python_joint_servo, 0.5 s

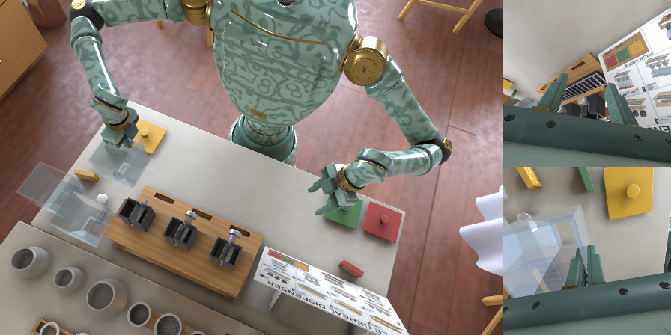R joints 78 66 -80 115 113 -105 -8, 425 -322 193, 0 -1 -100, -100 0 0, 4. L joints 28 61 -13 133 115 -112 31, 394 264 259, 23 -34 -91, 82 58 0, 56. Torso joints 330. Base. Camera 790 166 1153, -42 -10 -90, -38 92 7
right.servo_j([1.369, 1.150, -1.400, 2.001, 1.966, -1.834, -0.143])
right.gripper.move(0.004)
left.servo_j([0.487, 1.058, -0.219, 2.314, 2.007, -1.951, 0.532])
left.gripper.move(0.056)
torso.move(0.330)
base.move(0.000, 0.000, 0.000)

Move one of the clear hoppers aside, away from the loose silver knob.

right.servo_j([1.439, 0.902, -1.516, 2.149, 1.952, -1.870, 0.266])
right.gripper.move(0.000)
left.servo_j([0.483, 1.057, -0.217, 2.314, 2.005, -1.950, 0.530])
